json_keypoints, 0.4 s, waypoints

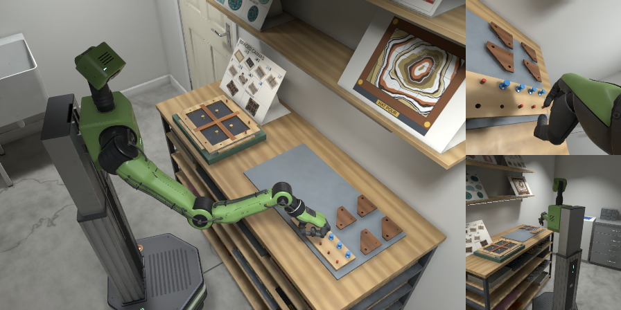R 672 -427 100, -1 -27 -96, 95 -30 8, 8, tips 18 30 106, 18 64 108, 6 43 74, -10 40 66. Base. Camera 283 -1159 1294, 12 71 -70, 97 -22 -6
{"arm": {"points": [673.2, -394.9, 215.3, 659.0, -423.2, 98.7, 685.8, -431.5, 100.9], "thumb": [17.7, 30.4, 106.1], "index": [17.6, 64.0, 107.6], "middle": [5.9, 43.3, 73.6], "ring": [-9.9, 40.1, 65.8]}, "base": [0.0, 0.0, 0.000]}

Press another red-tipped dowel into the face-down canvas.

{"arm": {"points": [695.8, -393.5, 192.2, 682.8, -422.2, 75.6, 710.3, -429.4, 77.7], "thumb": [18.2, 29.5, 106.4], "index": [17.6, 63.4, 107.4], "middle": [5.8, 43.5, 74.0], "ring": [-9.9, 40.1, 65.9]}}
